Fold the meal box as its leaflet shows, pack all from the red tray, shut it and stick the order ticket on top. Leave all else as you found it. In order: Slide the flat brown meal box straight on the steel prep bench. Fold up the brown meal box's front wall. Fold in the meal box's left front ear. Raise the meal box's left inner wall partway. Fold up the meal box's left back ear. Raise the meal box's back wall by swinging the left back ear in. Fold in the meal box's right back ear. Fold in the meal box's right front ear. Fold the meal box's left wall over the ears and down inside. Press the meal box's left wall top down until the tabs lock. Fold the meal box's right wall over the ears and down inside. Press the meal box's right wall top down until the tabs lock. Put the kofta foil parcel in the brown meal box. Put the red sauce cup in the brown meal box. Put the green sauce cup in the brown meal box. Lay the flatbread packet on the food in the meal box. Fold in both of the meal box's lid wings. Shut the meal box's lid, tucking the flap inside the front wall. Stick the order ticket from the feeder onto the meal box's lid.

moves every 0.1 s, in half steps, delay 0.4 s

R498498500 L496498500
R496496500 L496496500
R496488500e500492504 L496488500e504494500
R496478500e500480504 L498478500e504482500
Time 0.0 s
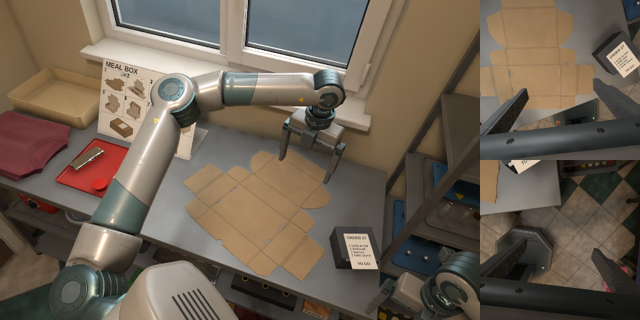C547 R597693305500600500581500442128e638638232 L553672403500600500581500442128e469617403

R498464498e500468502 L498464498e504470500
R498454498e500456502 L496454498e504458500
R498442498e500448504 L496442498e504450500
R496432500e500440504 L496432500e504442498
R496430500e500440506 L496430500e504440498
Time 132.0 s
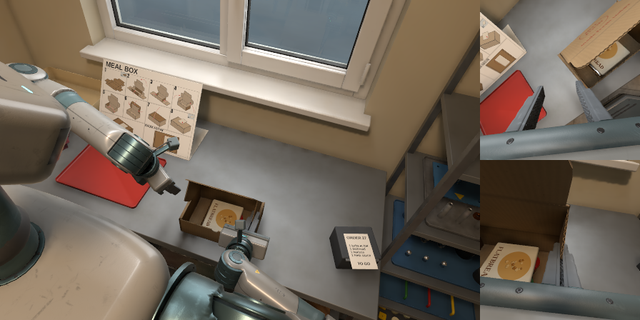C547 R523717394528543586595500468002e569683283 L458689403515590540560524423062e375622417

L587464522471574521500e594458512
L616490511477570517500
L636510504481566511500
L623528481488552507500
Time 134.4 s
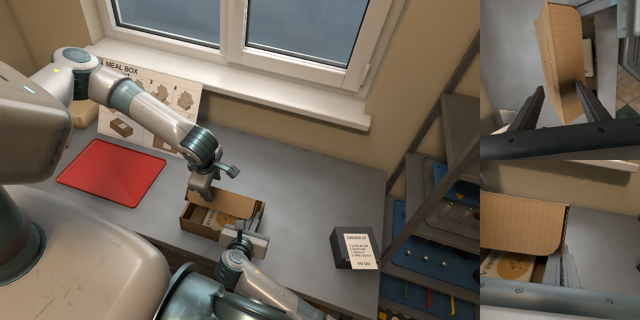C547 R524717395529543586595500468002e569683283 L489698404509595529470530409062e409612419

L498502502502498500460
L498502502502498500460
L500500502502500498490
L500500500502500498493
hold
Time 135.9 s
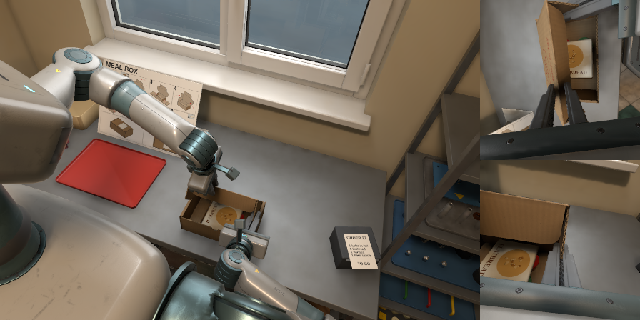C547 R523717395529543585595500468017e569683283 L489698404510595531470532410019e409612419

R479476435
R472470413e502502454 L500506498508502496500
R478468399498500498500e508496444 L498516494518504493500
R507470390498496490500e531478431 L493528482532504489500
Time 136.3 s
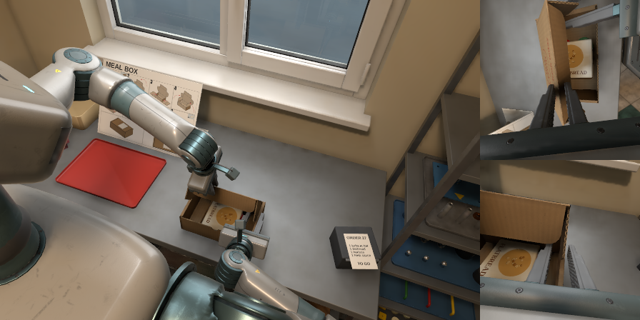C547 R523717394528543586595500469030e569683283 L489698404510595531470532410019e409612419

R543476388497492478500e556452418 L489542473543502486500
R581484393494486460500e580424415 L487552467551500482500
R602490402490478444500e590402418 L488554465555500478500
R616494409489474431500e592388422 L487556467555500478500
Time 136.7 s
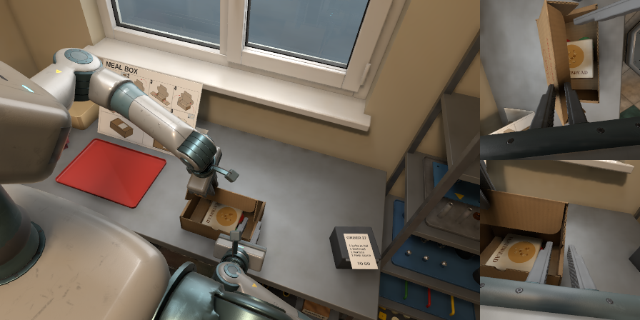C547 R520713383528544585595500469030e570683276 L489698404511593534470536412019e410612419

R622496413487472425500e587378424 L489554472553500478500
R624498415487472423500e579374427 L491548476547500482500
R626500421489470421500e569372433 L493538482539500484500
R627504432491468424500e558376445 L495524486525500489500
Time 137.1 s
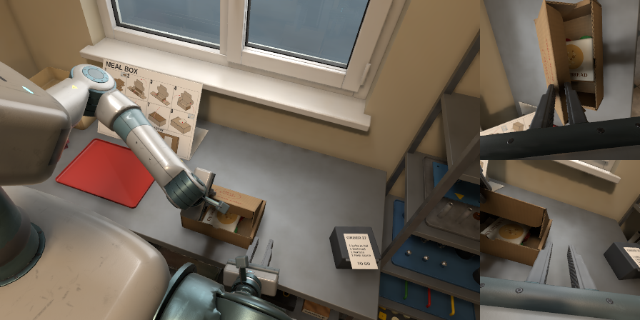C547 R530710366530541586595482476030e581673263 L488705399519581556473559424019e416623416

R628508448493462424500
R628514466497458426500
R629520482499454426500
R629526490501450428500
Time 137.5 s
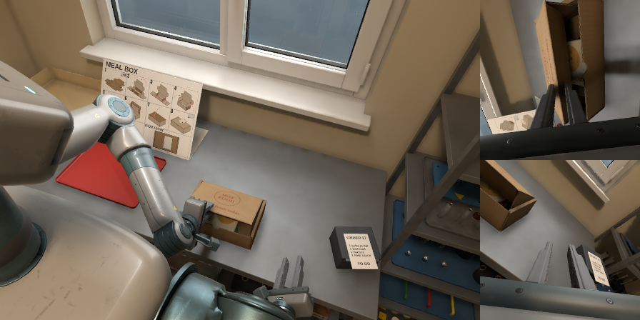C547 R550710352532534589582443492030e594653251 L487714396526560575480580443019e425638408

R628530494501450428500 L496500498500500500500
R630532496501450432500
R622532497499456440500
R602530500498468456500
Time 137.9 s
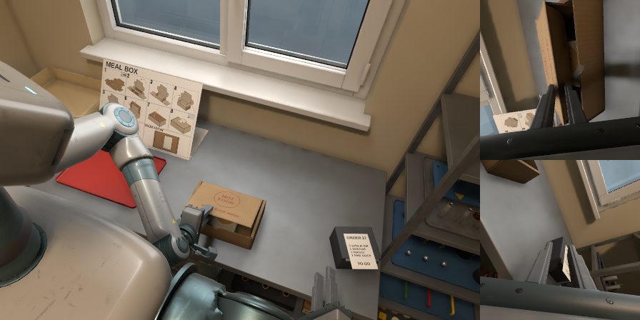C547 R570712346523524594552415508030e601636244 L486715395527555579482583448019e426641406

R576526503499482472500
R544516504
hold
hold
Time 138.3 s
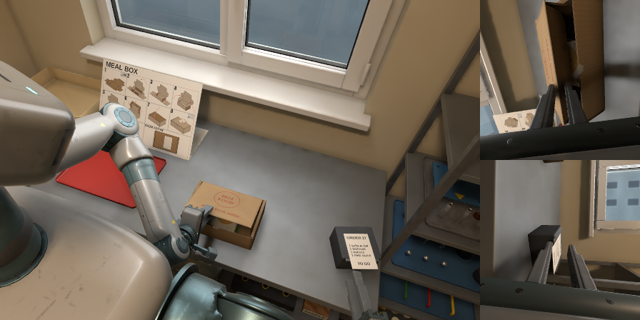C547 R591717346504517598513402516030e603630244 L486715395528555579482583448019e426641406

hold
hold
hold
hold
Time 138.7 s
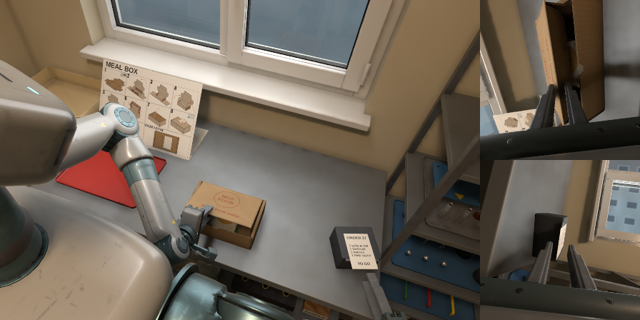C547 R601720346498517599500401517030e603631245 L486715395528555579482583448019e426641406

hold
R496498500
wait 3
R497500520 L496510496474500509523
R498504540 L496518492447500520500e456452534
R500504554 L494516490429500525500e438430547
R500504554 L495510488423500527500e436426545
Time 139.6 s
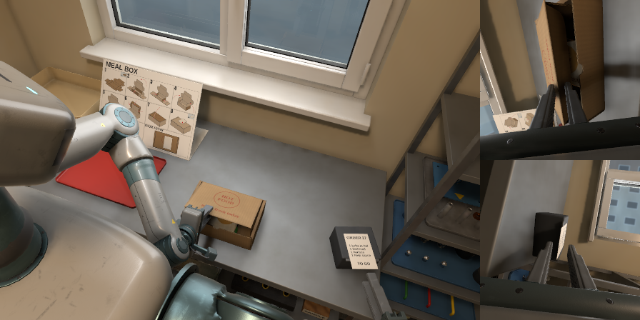C547 R601721346499517599500401517030e603631245 L486715395528555579482583448019e426642406

R500502542498502498500 L493508486421500527500e438428539
R497500528 L493508484421500527500
L497508486425498523500
R498496506500500500500 L499510488431498519500
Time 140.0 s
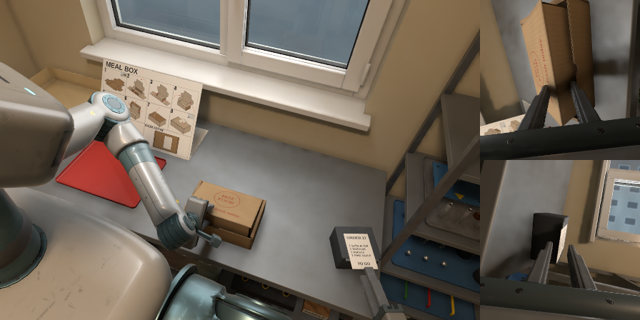C547 R601721352499517599500401517030e603633247 L486717394521576562475565429042e421636410

L500514490441498515500
L500516494453500512500
R498498498 L500516496470500507500
L500516498484500503500
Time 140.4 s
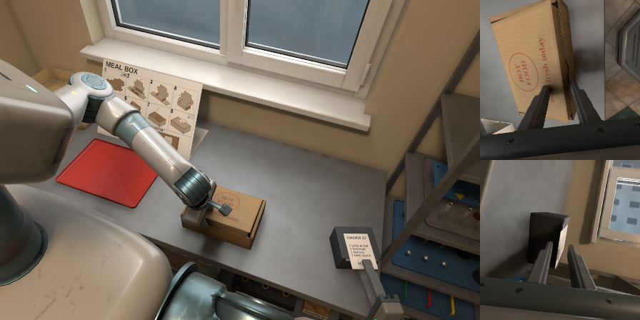C547 R601722357499518598500402518030e602635250 L485720392507596526468527409042e412626416

hold
L500500498
L498468498
R498498500 L498440498
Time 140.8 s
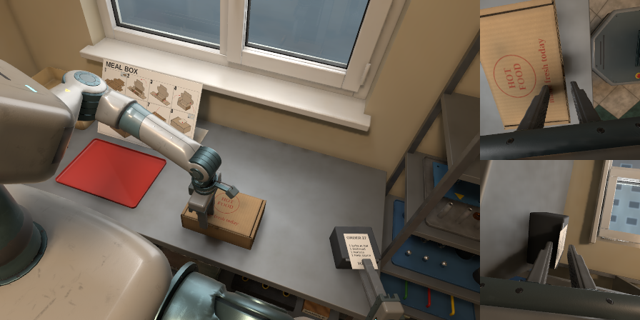C547 R601722357499517598500402517030e602635250 L485722391500600501467501406042e409625416

L498440500
hold
hold
hold
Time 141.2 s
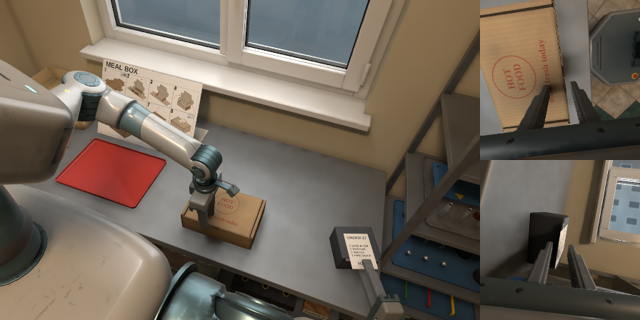C547 R601722357499517598500402517030e602635250 L485721391500600500467500405042e409626416

L498496500
hold
R498498498500500500470 L498498500500500500460
L498498498500500500460
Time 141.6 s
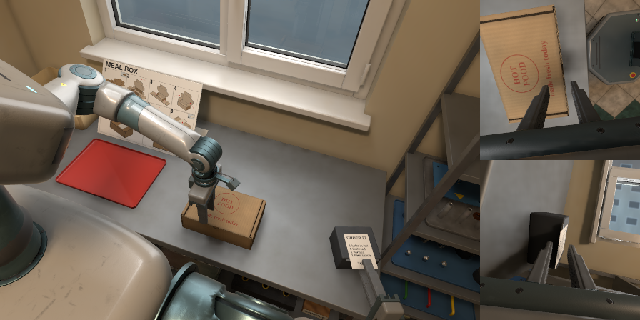C547 R601722357499517598500402517030e602635250 L485715391500600500467500405042e408621418

L498498498500500500469
hold
R498500498 L498498506500496500500
R496492498 L502492538500476500500e494490504
R496480496 L507484576500452500500e494488504
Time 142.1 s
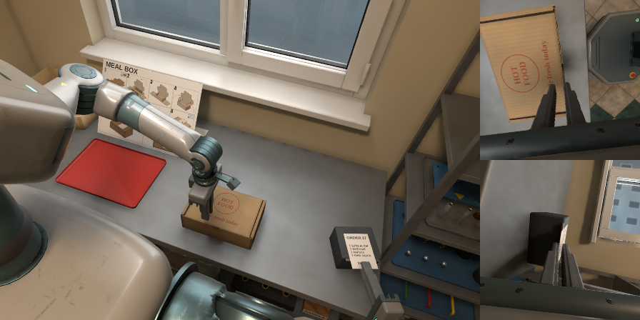C547 R601721357499517599500401517000e602635250 L485715391500600500467500405000e409621418

R496460490 L511476605500434500500e488484505
R495440486 L511474613500428500500
R483420481500502500500 L508478596500438500500
R465410484500504500500 L507482574502452500500
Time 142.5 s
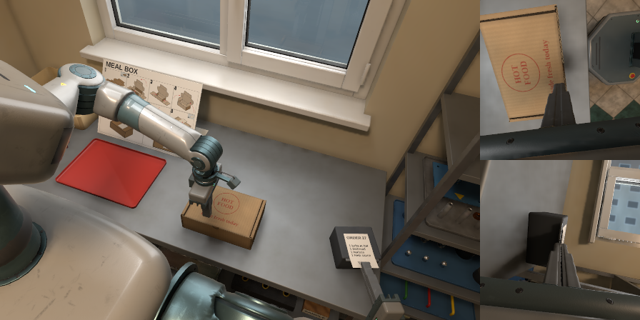C547 R601721357499517599500401517000e602635250 L485714393500600500470500404000e408621418

R432424497500510500500 L502488546502470498500
R401446514500514500500
R373470530500518500500e495534518
R358486540502522500500
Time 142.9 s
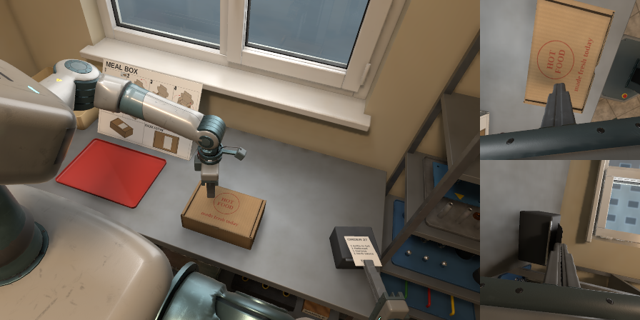C547 R601714355500518598500402518000e604628246 L488711409499600499506499400000e407619418

R350494545500524500500 L498500500
R348500545500524500500
R348500545500524498500
R346500545500522498500e441648575
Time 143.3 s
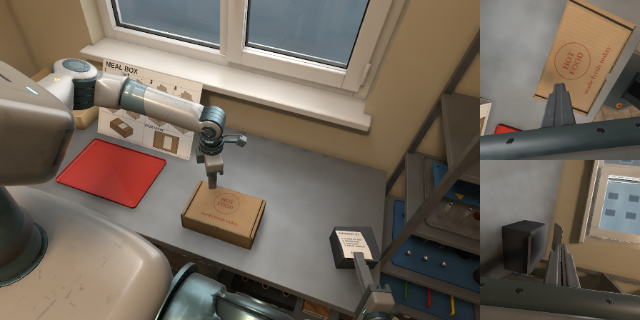C547 R588704357507518598501402518000e604624244 L488710415500600500519500402000e406619418

R346502547498522500500e424654585
R348504549498520500500e410652590
R349506555498516500500e398644592
R351508560e390632593
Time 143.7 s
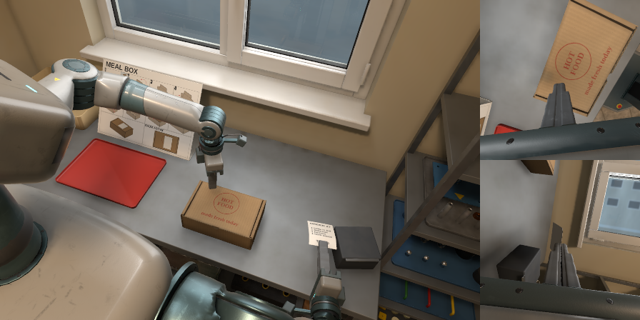C547 R564704364519517597504401517000e600642251 L488710415500600500519500402000e406619418

R353512566e386616593
R355512570500502500500e384602593
R357514570e380588593
R361514568e380576589
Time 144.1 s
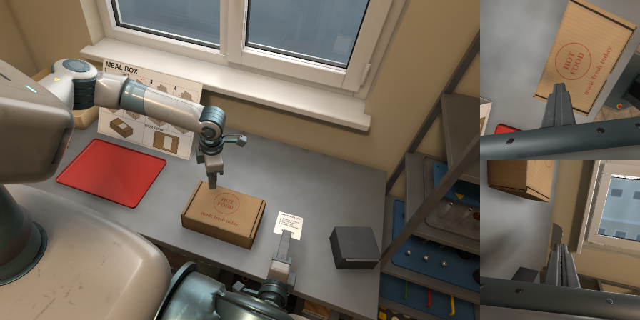C547 R540704373530518594505402517000e587666265 L488710415500600500519500402000e406619418

R379512559e395558575
R404508546e415540558
R439504527
hold
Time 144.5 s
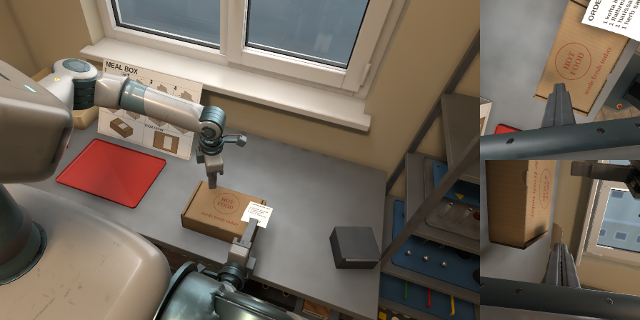C547 R518707384533518593506402517000e569684279 L488710415500600500519500402000e406619418

hold
hold
hold
hold
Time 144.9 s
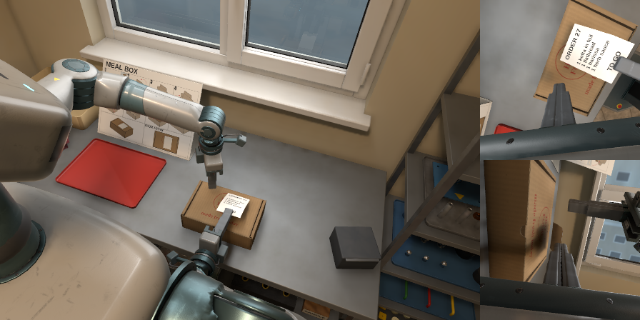C547 R501709392533518593506402517000e554692289 L488710415500600500519500402000e406618418

hold
hold
R500500498
R502500498
hold
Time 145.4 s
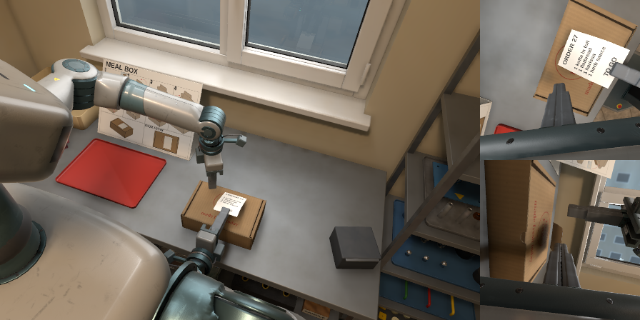C547 R500709393532518593506402517000e552692290 L488710415500600500519500402000e406619418

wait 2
R498512500 L532502497
R496524500 L566508495
R496534500 L591518484
R498536498 L595528476
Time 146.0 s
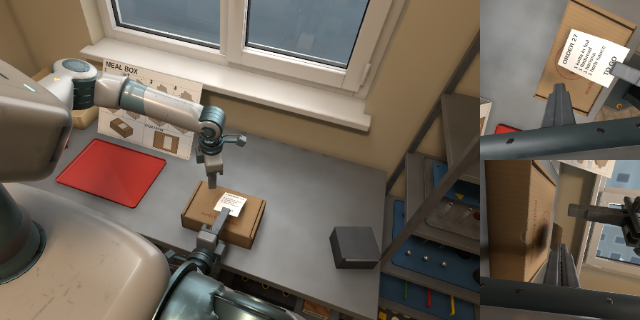C547 R500709393532518593506402517000e553692290 L488710415500600500519500402000e406619418

R498534496 L575536477e583528472
R498530494 L551540482e559526477
R496520496 L525540489
R496512496 L510538494
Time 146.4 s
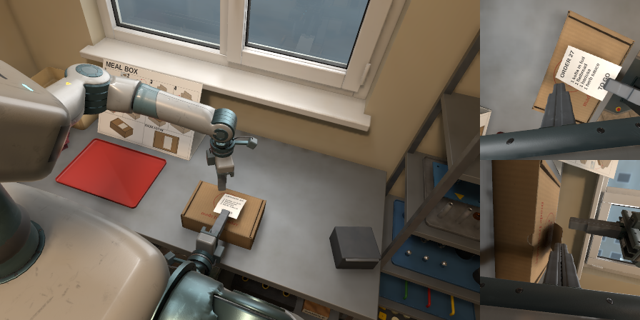C547 R500713393532518593506402517000e552693289 L498712414500600500519500402000e414620417

L502536498
L498534498500500500500
L498524498
hold
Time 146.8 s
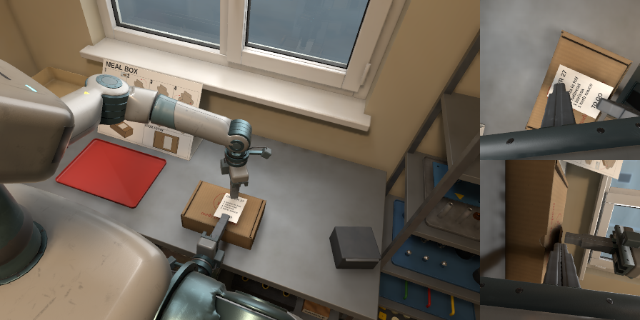C547 R500718392532518593506402517000e551693288 L506718412500600500519500402000e425625413

hold
hold
R498498498500500500516
hold
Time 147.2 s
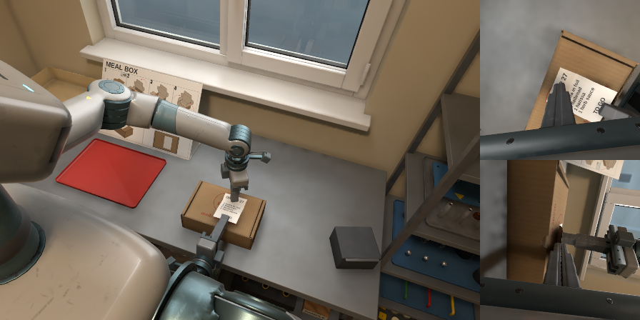C547 R500718392532518593506402517000e551693288 L506722412500600500519500402000e426627412

hold
hold
R498498496
R491498474
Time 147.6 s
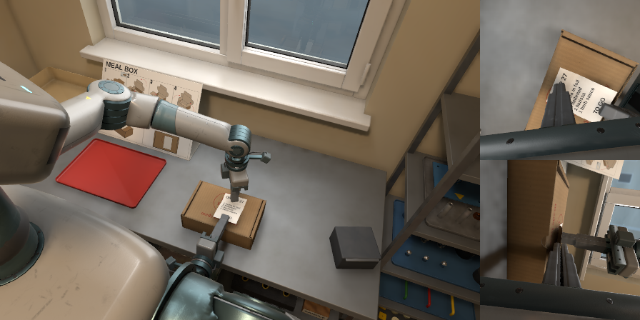C547 R500718392532518593506402517015e551693288 L506722412500600500519500402000e426628412

R490496450500500502500e503502474
R523484431491502512500e538488456
R569472427483506523500e576466445 L498510496
R609462439476512535500e603446444 L497498488
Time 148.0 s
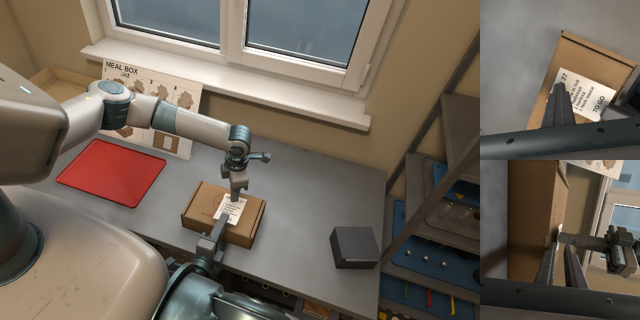C547 R499718392532518593506402517016e551693288 L506722412500600500519500402000e426628412

R628456452472516545500e612430453 L491486476
R635452470470522555500e614420467 L484486451
R637448480469526561500e615408479 L477490439
R639446488469530563500e617394487 L478506447
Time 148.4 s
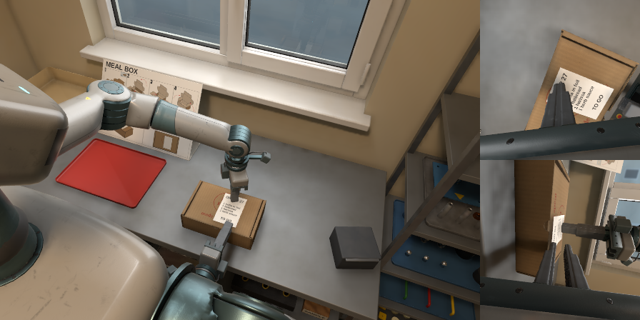C547 R504716382532526591514403522016e555692282 L506722412500600500519500402000e426628412

R634446492469530563500e615382489 L483518467
R614454493474526553500e597388488 L493520486
R588462494478520543500 L496510492
R552476494487514527500 L493496486
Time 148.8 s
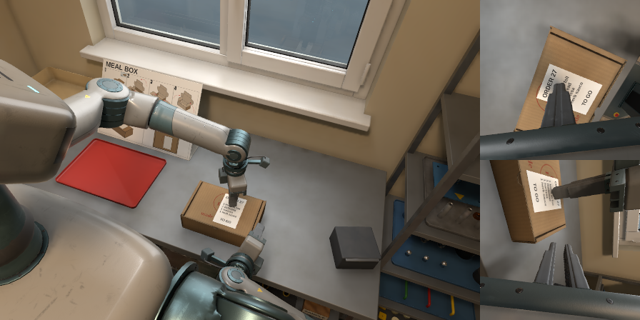C547 R527709377531550581545417534016e573680275 L504721405500600500519500402000e424627412

R526486497 L489484475
L482484455
L478490443
L480506451
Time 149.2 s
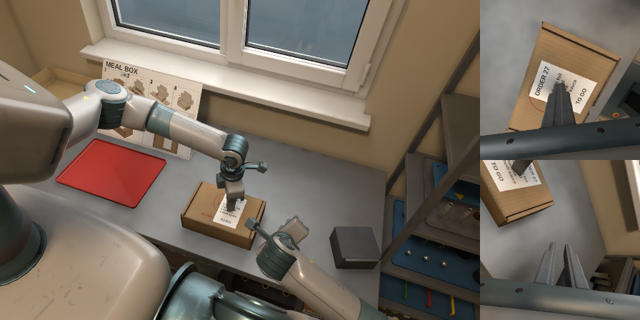C547 R545702376524568569570439536016e590663273 L503722403500600501519501402000e423628412

L487520469e502512496
L493520488
hold
hold
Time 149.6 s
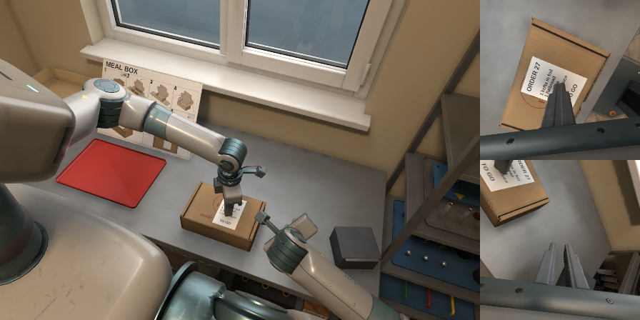C547 R547701376523571567574442536016e593659272 L501721396500600500519500402000e422628413

hold
hold
hold
hold
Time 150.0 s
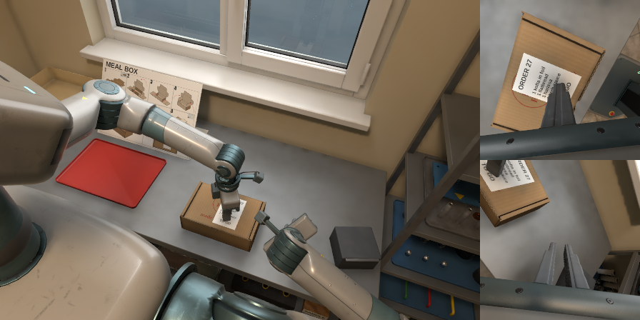C547 R547701376523571567573442536016e593659272 L500723394500600500519500402000e422628413

R496498502
hold
hold
R498498500
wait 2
R498498498498500500540 L488464499500496500540
R498498498498500500540 L476424505500492500540
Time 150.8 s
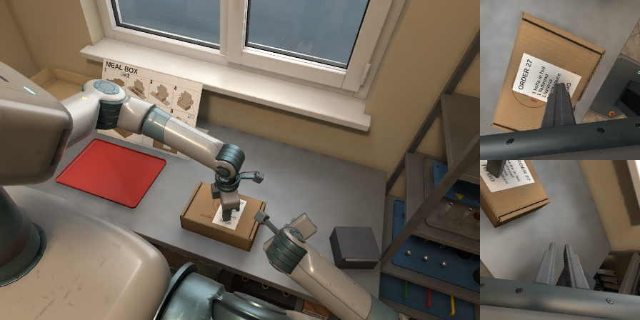C547 R547701376523571567573442536016e592659273 L500723394500600500519500402000e422628413

R498496498500500500540 L445400520500480500540
R496496498500500498525 L413402530498468500540e408438534
L384420541498456500538
L368432548498450500500
R498500500500500500500 L360440552500446502500
L356442554500444502500
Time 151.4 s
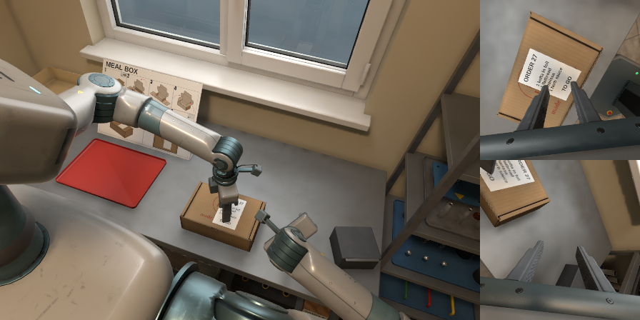C547 R547701376523571567574443536064e593659273 L497715395500600500523500403042e418624415

L356440554500444502500e350460499
L358444550500446502500e352458492
L378452543500454500500e372460486
L404462534500464500500e403474484
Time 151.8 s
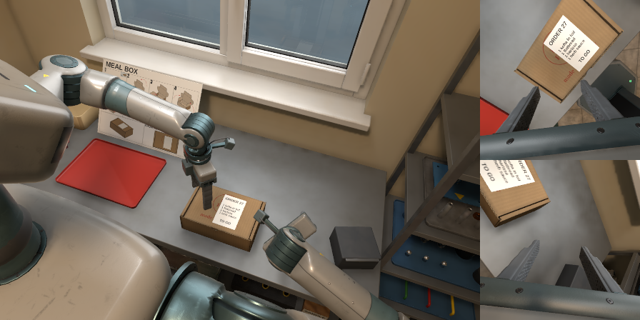C547 R547701376523571567573442536080e592659273 L478703402500600500547500412080e397616420

L439476521498476500500e440486487
L468486509498488502500
hold
L496496500
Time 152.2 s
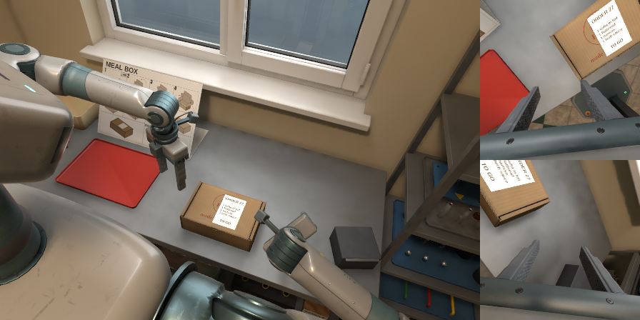C547 R547701376523571567573442536080e593659273 L456694410500600500571500429080e373610419

hold
hold
hold
hold
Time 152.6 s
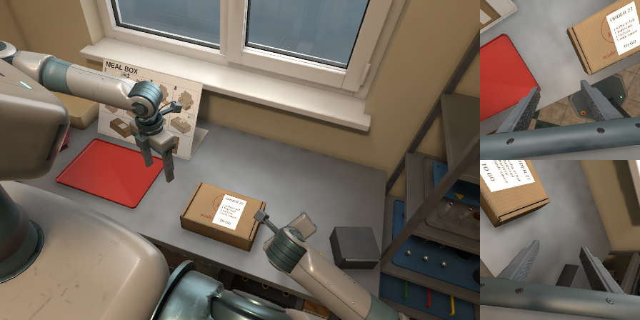C547 R547701376523571567573442536080e592659273 L449691413500600499578499437080e365608418

hold
hold
hold
hold
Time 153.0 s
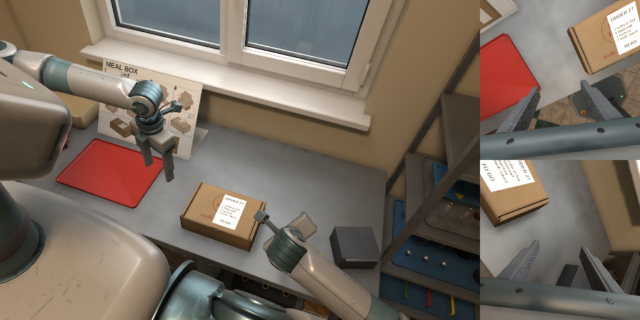C547 R547701376523571567573442536080e592659273 L449691413500600499578500437080e365608418

hold
hold
hold
hold
